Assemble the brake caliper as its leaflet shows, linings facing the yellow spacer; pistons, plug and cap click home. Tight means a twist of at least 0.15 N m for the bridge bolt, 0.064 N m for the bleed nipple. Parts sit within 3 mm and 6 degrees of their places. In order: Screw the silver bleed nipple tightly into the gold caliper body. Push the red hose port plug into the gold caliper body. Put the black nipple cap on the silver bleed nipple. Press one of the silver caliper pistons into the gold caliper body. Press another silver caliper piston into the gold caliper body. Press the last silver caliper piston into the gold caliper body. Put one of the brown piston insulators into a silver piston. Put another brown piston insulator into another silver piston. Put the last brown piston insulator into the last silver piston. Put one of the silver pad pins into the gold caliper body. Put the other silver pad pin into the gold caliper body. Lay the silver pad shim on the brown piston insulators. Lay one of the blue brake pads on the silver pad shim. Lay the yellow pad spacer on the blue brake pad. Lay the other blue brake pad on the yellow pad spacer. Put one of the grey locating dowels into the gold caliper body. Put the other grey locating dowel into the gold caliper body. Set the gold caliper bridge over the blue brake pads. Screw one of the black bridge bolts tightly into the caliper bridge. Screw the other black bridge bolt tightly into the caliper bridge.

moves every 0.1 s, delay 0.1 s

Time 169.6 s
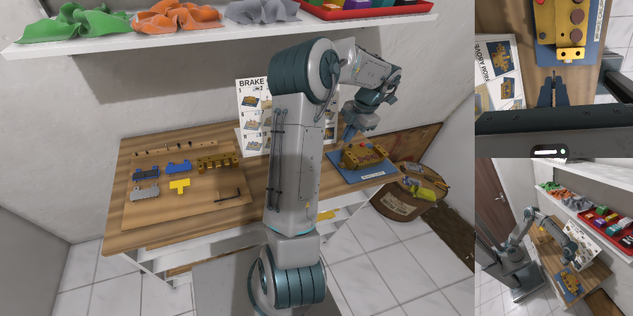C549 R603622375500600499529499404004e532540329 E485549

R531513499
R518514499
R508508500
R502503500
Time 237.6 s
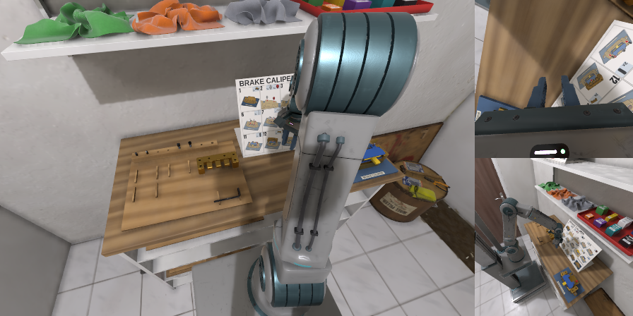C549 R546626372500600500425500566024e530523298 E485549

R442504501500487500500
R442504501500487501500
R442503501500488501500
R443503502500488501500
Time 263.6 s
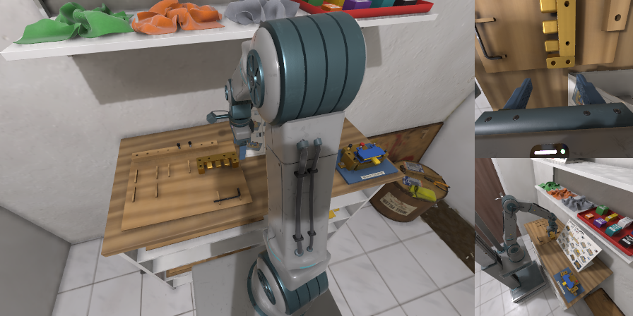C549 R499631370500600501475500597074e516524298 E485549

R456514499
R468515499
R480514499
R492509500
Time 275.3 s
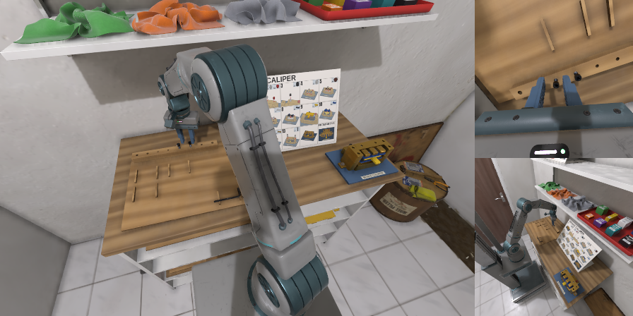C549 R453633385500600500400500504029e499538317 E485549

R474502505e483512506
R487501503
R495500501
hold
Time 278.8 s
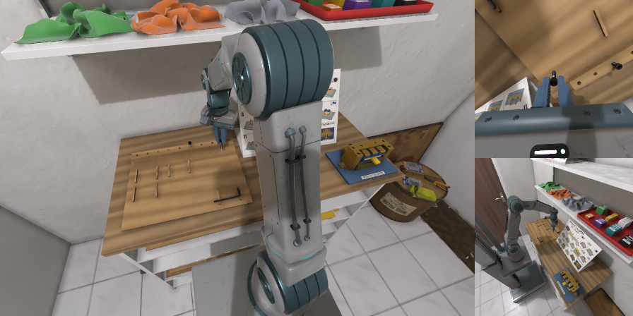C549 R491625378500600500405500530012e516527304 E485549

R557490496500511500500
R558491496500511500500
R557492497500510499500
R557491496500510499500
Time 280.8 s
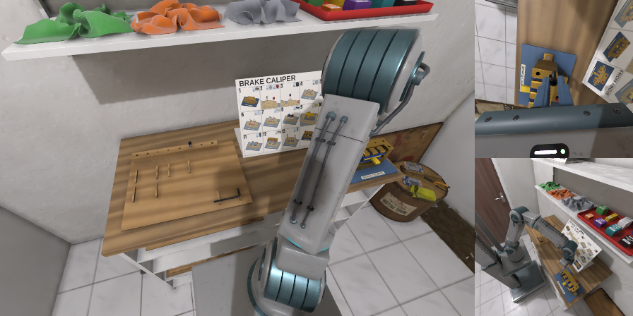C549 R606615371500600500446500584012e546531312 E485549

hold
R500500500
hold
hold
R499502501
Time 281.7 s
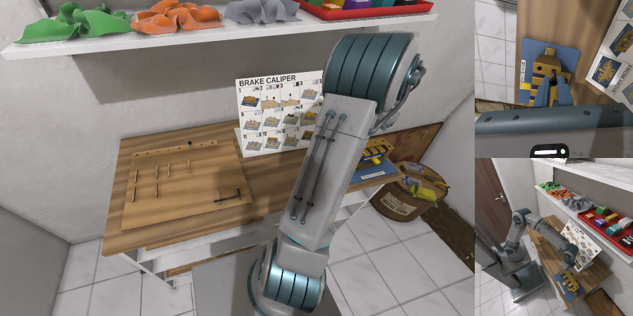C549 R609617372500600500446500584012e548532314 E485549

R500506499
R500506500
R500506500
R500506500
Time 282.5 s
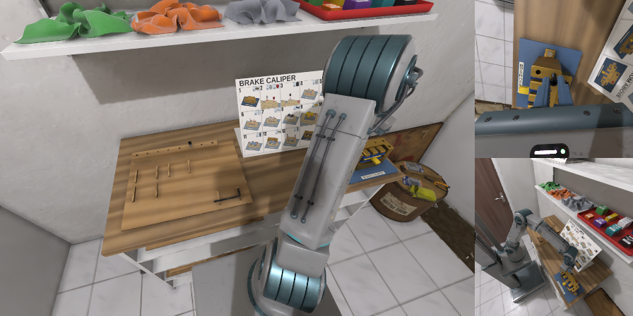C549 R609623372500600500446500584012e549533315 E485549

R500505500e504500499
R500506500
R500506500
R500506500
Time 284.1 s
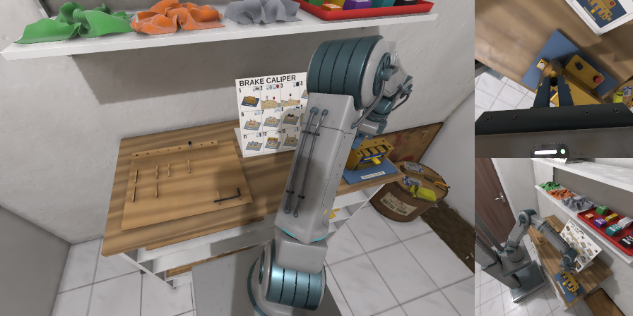C549 R609627372501600500570499572012e543536322 E485549

R499502499500559500500e487508515
R499502499500559500500
R499502499500559500500
R499502499500559501500
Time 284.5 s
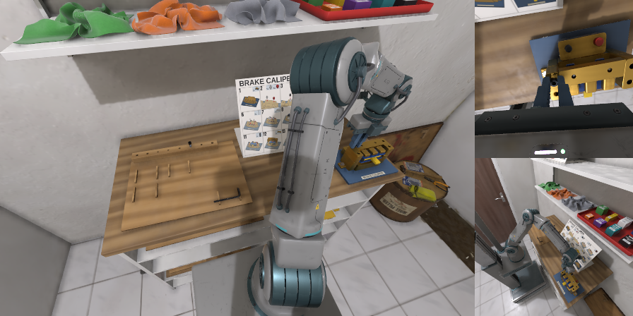C549 R609627372501600500600499507012e539539326 E485549

R500502499500558501500e487513517
R499502499499558500500
R499502499499559500500
R499502499500559500500
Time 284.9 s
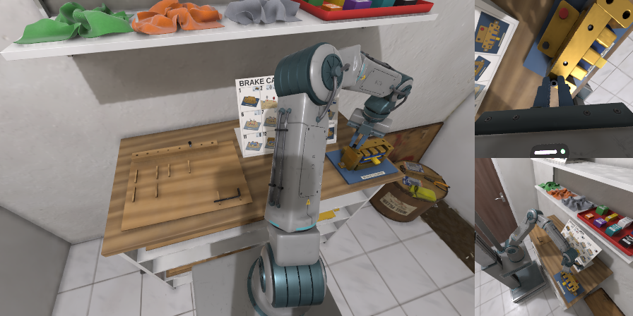C549 R609627372501600500573499431012e534543332 E485549

R499502499500559500500e488517518
R499502499500559500500
R499502499500559500500
R499502499500558500500e490520517
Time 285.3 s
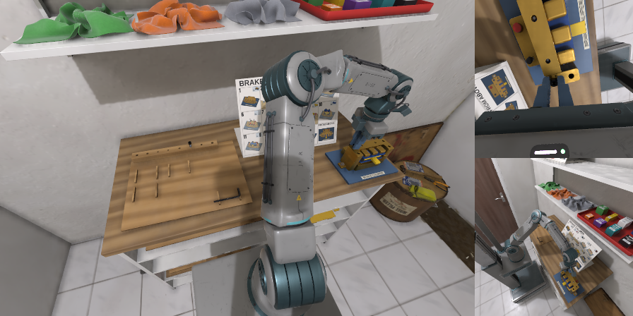C549 R609627372501600500498500400012e529549338 E485549

R500502499500558500500
R500502499500559500500
R500502499500559500500e492522516
R500502499500559500500
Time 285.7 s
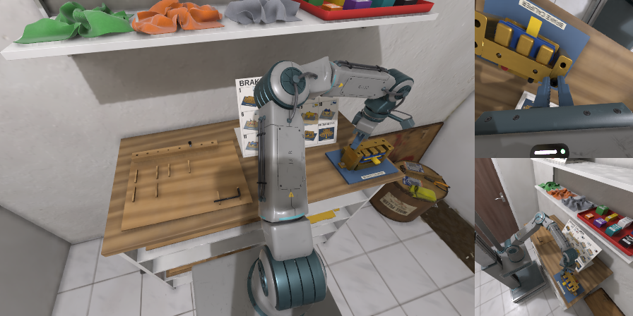C549 R609627372500600500418500442012e525558346 E485549

R500502499500559500500
R500502499500555500510e494521513
R500502499500536500500
hold
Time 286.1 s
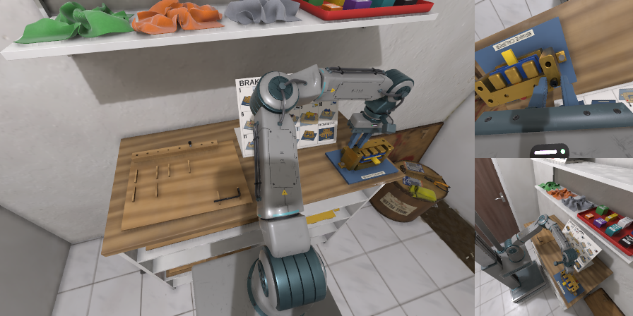C549 R609627372500600500400500506022e523564350 E485549

hold
hold
hold
R500499500500479500500
R500499500500458500500
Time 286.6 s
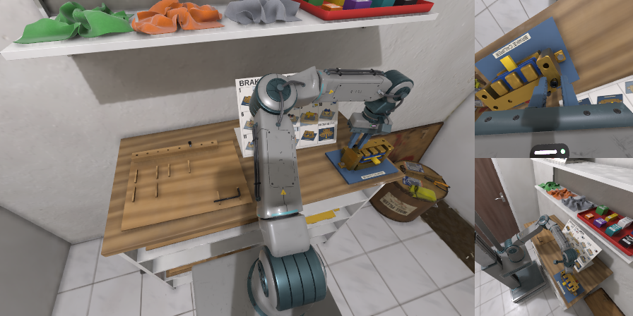C549 R609627372500600500401500511022e523566351 E485549

R500499500500448500500e503483489
R500500500499447500500
R500500500499447500500
R500499500500447500500e506481487
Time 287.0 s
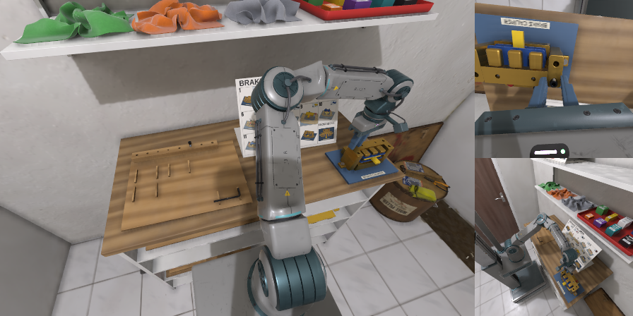C549 R609627372500600499415500448022e525560347 E485549

R500499500500447500500
R499499501500446500500
R500499500500447501500e508484486
R500499499500447501500
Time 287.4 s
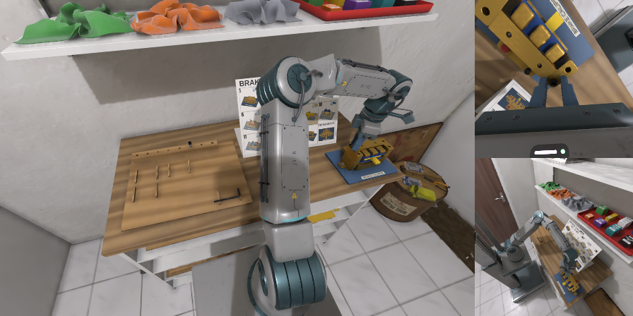C549 R609627372501600500484500401022e529550340 E485549

R500500500500447500500
R500499500500447500500e509486485
R500499500500447500500
R500499501500447500500
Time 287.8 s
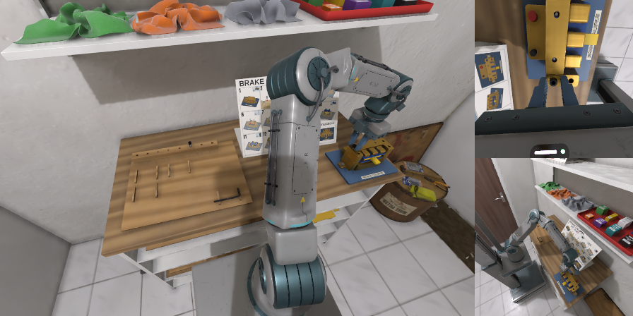C549 R609627372500600500548499412022e532546335 E485549

R500499500500447500500
R500499499500447500500e510490488
R499500500500447500500
R499500500499447500500
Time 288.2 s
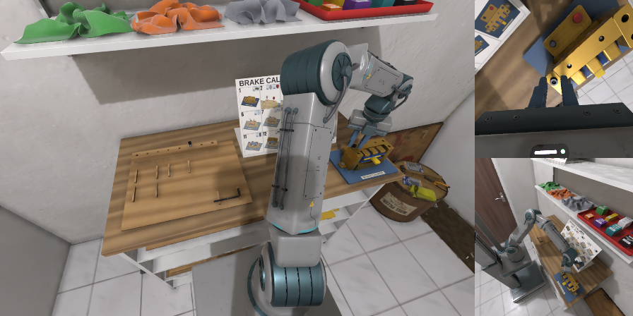C549 R609627372501600500598499479022e537540328 E485549

R500499500500447500500
R501499500500447500500
R500499500500447500500e510495490
R500499500500450500500
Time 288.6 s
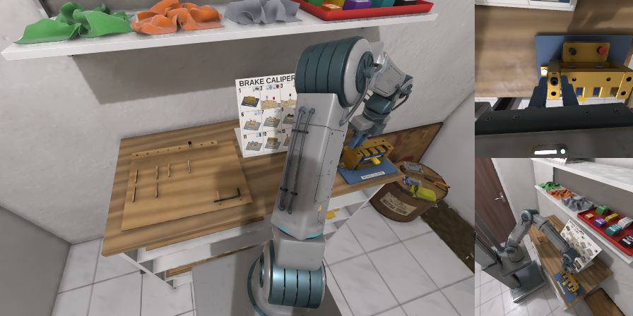C549 R609627372501600500590500544022e541537324 E485549

R499500500500468500500
R500500500500488500500
hold
R500500500500500500478
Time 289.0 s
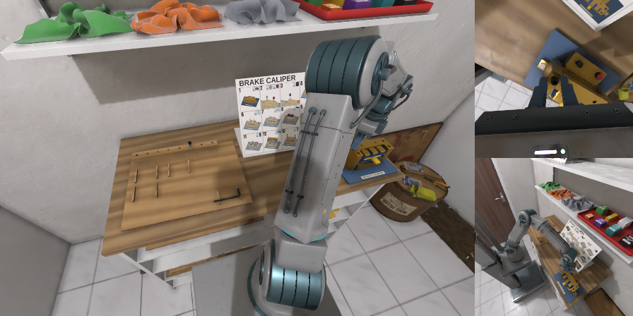C549 R609626372501600500560500580022e544536321 E485549

hold
hold
hold
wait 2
R500500499500523500500
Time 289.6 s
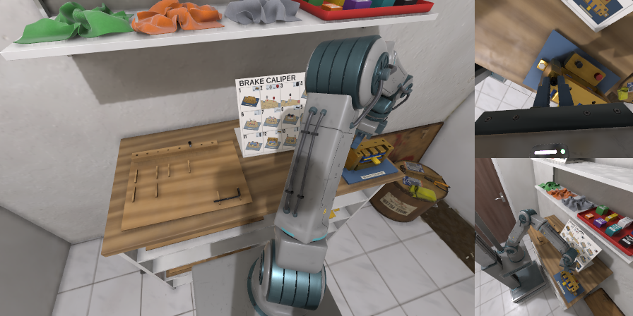C549 R609626372501600500559500581012e544536321 E485549

R500500499500545500500
R500500499500555500500e488507513
R500500499500556500500
R499500499500556500500
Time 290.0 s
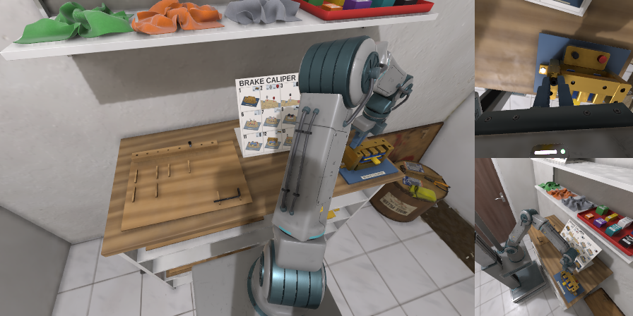C549 R609626372501600500590499543012e541537324 E485549

R499500499500556500500
R499500499500556500500e487511516
R499500499500556500500
R499500499499556500500
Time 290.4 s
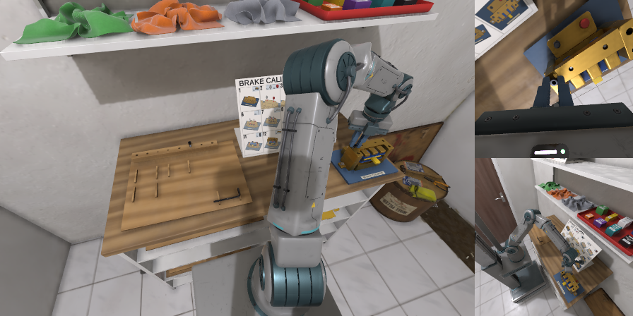C549 R609626372501600500594499465012e536541329 E485549

R499500499500556500500e488514516
R499500499500556500500
R499500499500556500500
R499500499500556500500e489517517
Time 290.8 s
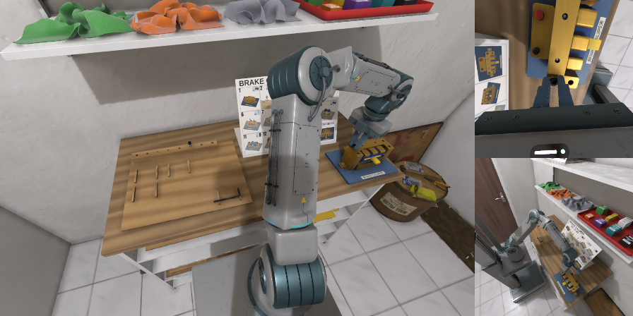C549 R609626372501600500531500405012e530547337 E485549

R499501499500556500500
R499501499500556500500
R499501499500556500500e491519516
R499501499500556500500
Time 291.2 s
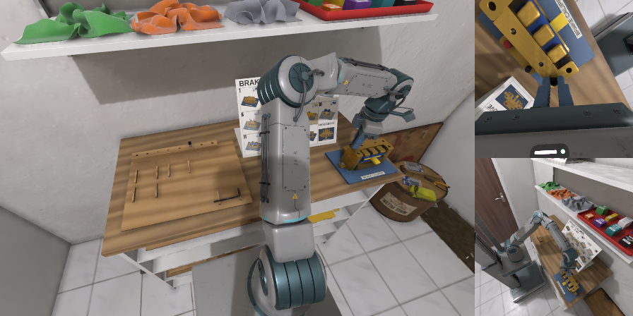C549 R609626372500600500454500411012e526555344 E485549

R499501499500556500500e492521515
R500501499500556500500
R500501499500556500500
R500501499500556500500e495521513
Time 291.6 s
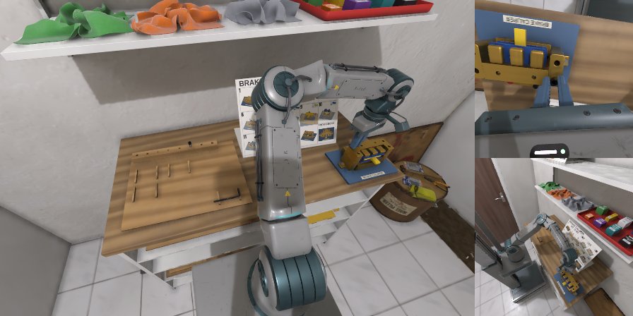C549 R609626372500600500408500462012e524561348 E485549

R500501499500556500500
R500501499499555500500
R500501499499552500510e497519510
R500501499499534499500
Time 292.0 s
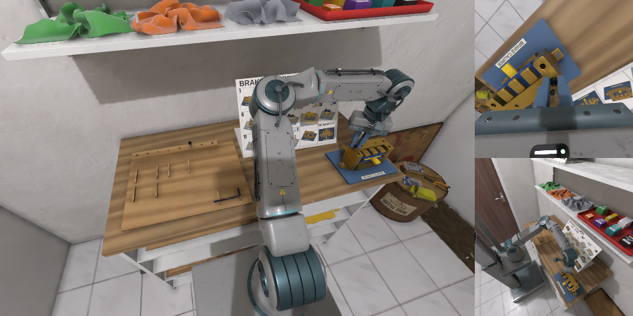C549 R609626372500600500408500539012e523568352 E485549

hold
R500500500500502500500
hold
hold
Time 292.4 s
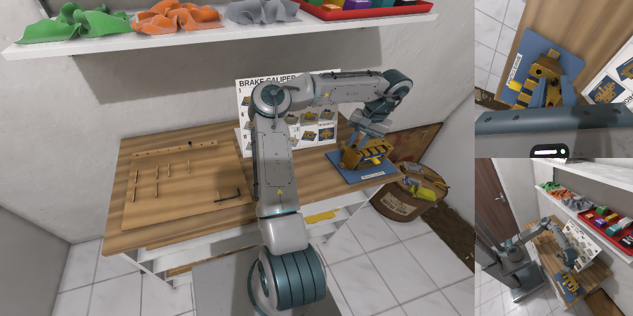C549 R609627372501600499424501565022e522572354 E485549

hold
R500499500500477500500
R500499500500455500500e501486492
R500499500500444500500
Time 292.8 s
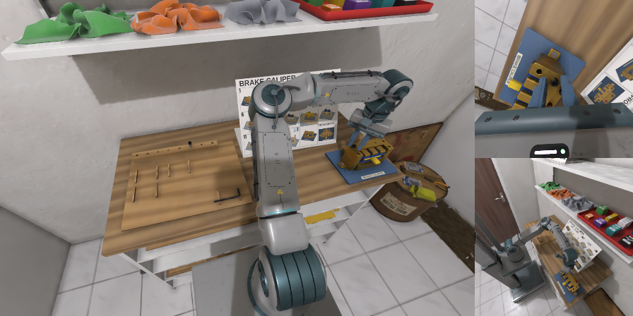C549 R609627372501600499418501557022e522571353 E485549

R499500501500444500500
R500499500500444501500e504481489
R500499499500444501500
R500500500500444500500
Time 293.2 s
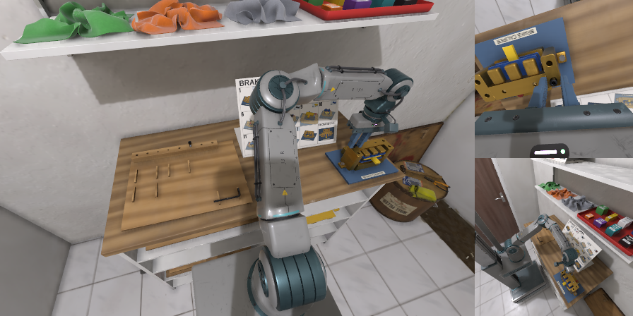C549 R609626372500600500402500480022e524563349 E485549

R500500500500444500500e505482487
R500500500500444500500
R500500500500443500500
R500499500500443500500e508482486
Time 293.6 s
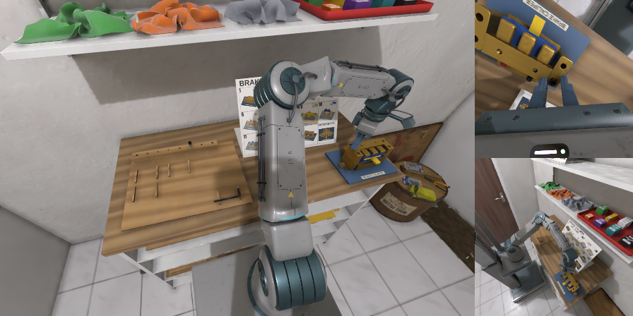C549 R609627372500600500455500411022e527553342 E485549

R500499500500444500500
R500500501499444500500
R500499500500444500500
R500499499500444500500e511487485
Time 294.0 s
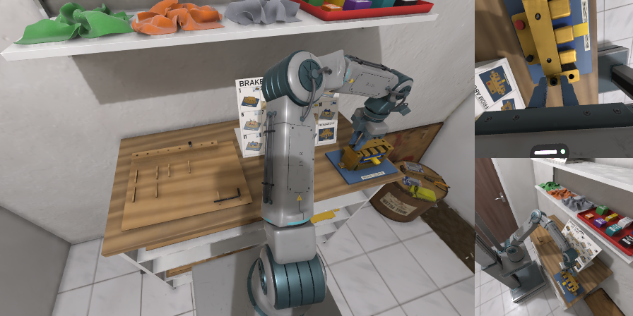C549 R609627372500600499524499403022e530548337 E485549

R500500500500444500500
R500500500499444500500
R500499500500444500500
R500499500500444501500e511490487
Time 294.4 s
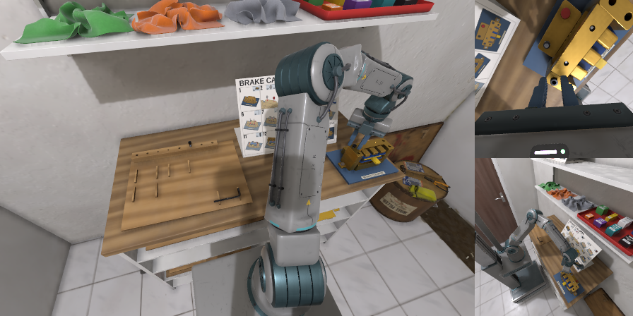C549 R609626372501600499587499450022e535542331 E485549

R500500500500444500500
R500500500500444500500
R499500500500444500500
R500499500500444500500e510494490
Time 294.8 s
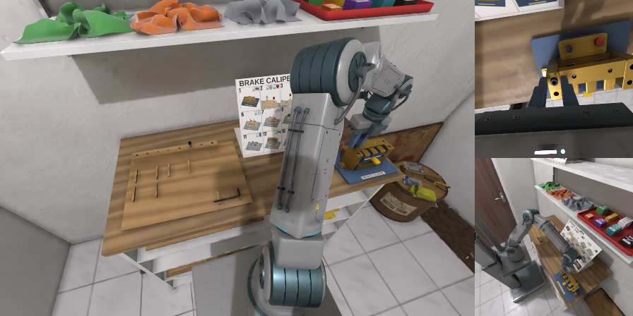C549 R609627372500600500593500537022e542537324 E485549

R500500500500444500500
R500500500500444500500
R500499500500447500500
R500499500500466500500
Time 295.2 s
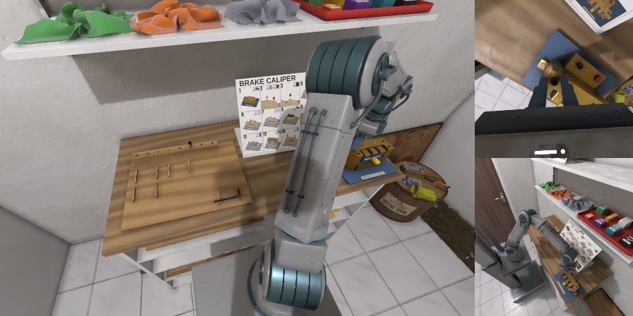C549 R609627372500600500547500588022e545536321 E485549

R499500500500487500500
hold
R500500500500500500478
hold
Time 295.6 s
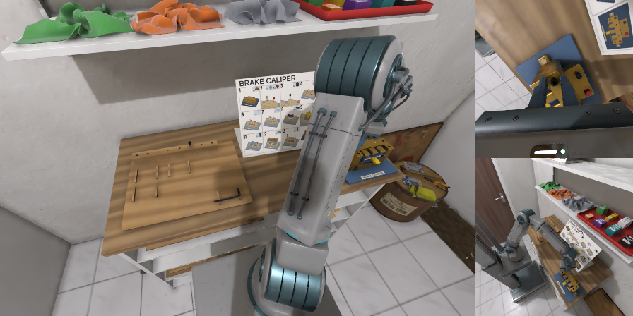C549 R609627372500600500518500598022e546535319 E485549

hold
hold
hold
hold
R500500499500522500500
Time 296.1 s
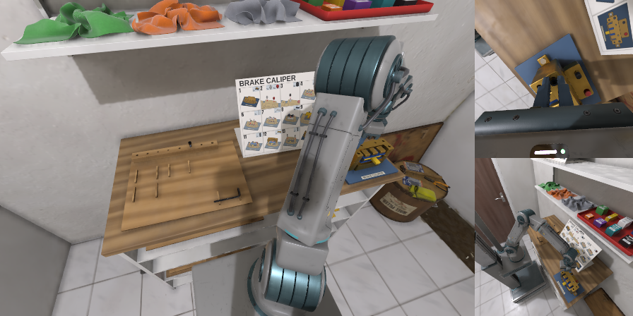C549 R609626372500600500518500598012e547535319 E485549

R500500499500545500500e490505510
R500500499500555500500
R500500499500556500500
R500500499500556500500
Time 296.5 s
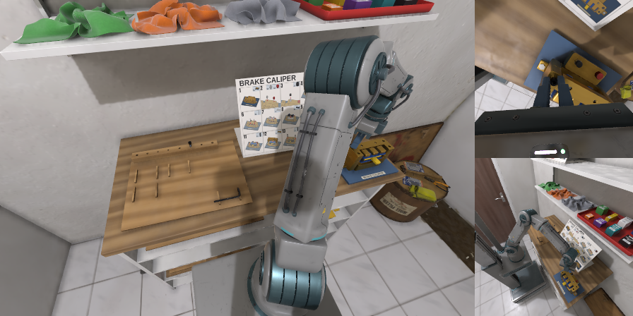C549 R609626372500600500570500572012e543536322 E485549

R500500499499557500500e487507514
R500500498499556500500
R499500498499556500500
R499500498500556500500e486511514
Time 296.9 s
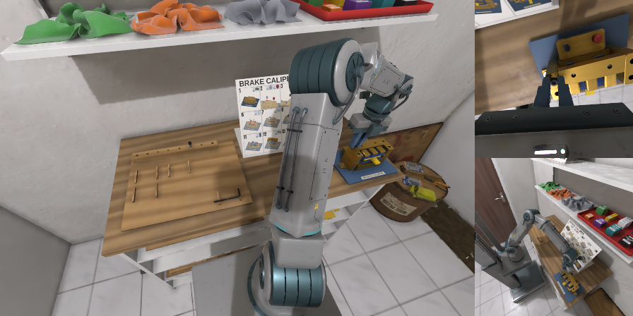C549 R609627372500600500600500500012e539539327 E485549

R499500498500557500500
R499500498499556500500
R499501498499556500500
R499501498499556500500e487515517
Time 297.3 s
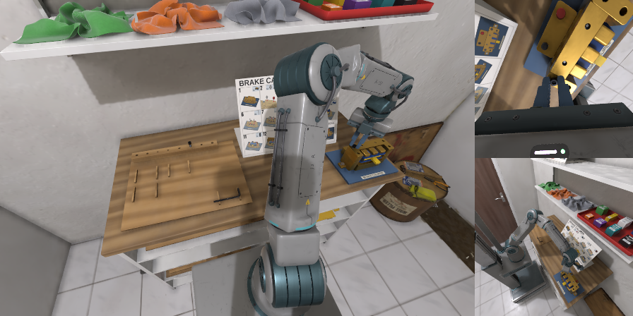C549 R609626372501600500570500429012e534543332 E485549

R499501498499556500500
R499501499499556500500
R499501499500556500500e489518517
R499501499500556500500
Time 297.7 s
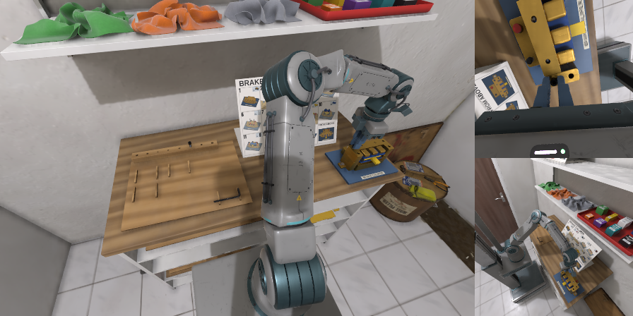C549 R609626372501600500498500400012e529549338 E485549

R499501499500556500500
R499501499500557500500e491521516
R499501499500557500500
R499501499500556500500
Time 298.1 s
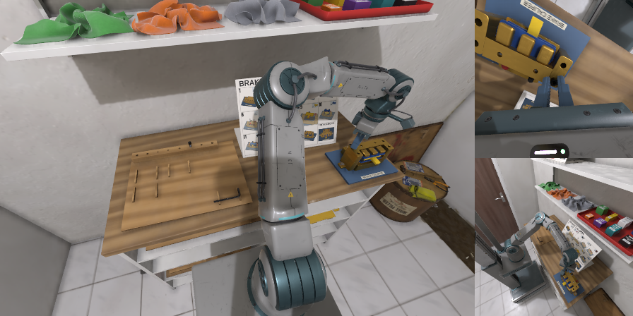C549 R609627372500600500426500432012e526556345 E485549

R499501500500556500500e494521513
R499501500500556500500
R500501500499556500500e496522513
R500501500500556500500
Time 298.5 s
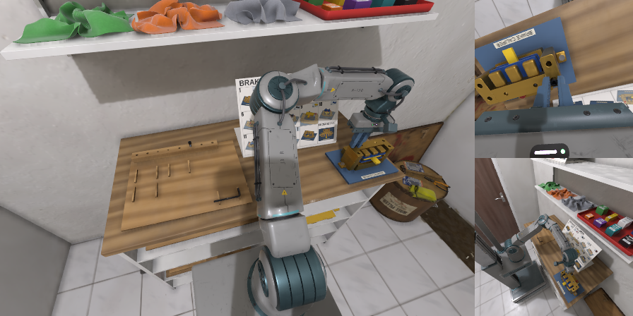C549 R609626372500600500400500506012e523564350 E485549

R500501500500552499510e497519511
R500501500500533499500
R500501500499513500500
R500500500
